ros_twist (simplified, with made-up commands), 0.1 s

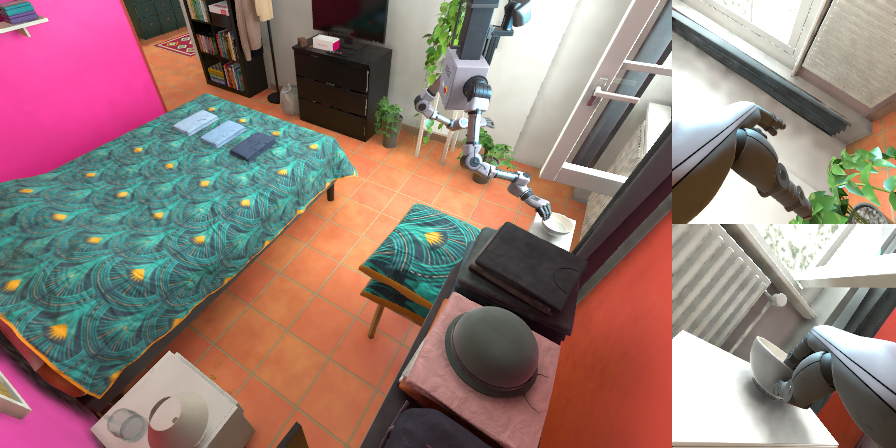R 453 -612 221, 39 -55 -74, 44 -59 68, 0, tips 15 36 124, 21 51 125, 5 50 123, -11 55 121, -33 70 109. L 332 255 233, 58 39 -71, -79 5 -62, 96, tips 15 12 123, 26 -105 124, 5 -106 125, -16 -106 122, -40 -102 103. Base. Camera -596 -1952 1531, -5 69 -73, 100 6 -1

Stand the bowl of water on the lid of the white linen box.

right_twist: {linear: {x: 0.004, y: 0.004, z: -0.002}, angular: {x: 0.00, y: 0.00, z: 0.00}}
right_gripper: {position: 0.000}
right_thumb: {thumb_x: 0.000, thumb_y: 0.000, thumb_z: 0.000}
right_index: {index_x: 0.000, index_y: 0.000, index_z: 0.000}
right_middle: {middle_x: 0.000, middle_y: 0.000, middle_z: 0.000}
right_ring: {ring_x: 0.000, ring_y: 0.000, ring_z: 0.000}
right_little: {little_x: 0.000, little_y: 0.000, little_z: 0.000}
left_twist: {linear: {x: 0.000, y: 0.000, z: 0.000}, angular: {x: 0.00, y: 0.00, z: 0.00}}
left_gripper: {position: 0.096}
left_thumb: {thumb_x: 0.000, thumb_y: 0.000, thumb_z: 0.000}
left_index: {index_x: 0.000, index_y: 0.000, index_z: 0.000}
left_middle: {middle_x: 0.000, middle_y: 0.000, middle_z: 0.000}
left_ring: {ring_x: 0.000, ring_y: 0.000, ring_z: 0.000}
left_little: {little_x: 0.000, little_y: 0.000, little_z: 0.000}
cmd_vel: {linear: {x: 0.000, y: 0.000}, angular: {z: 0.00}}
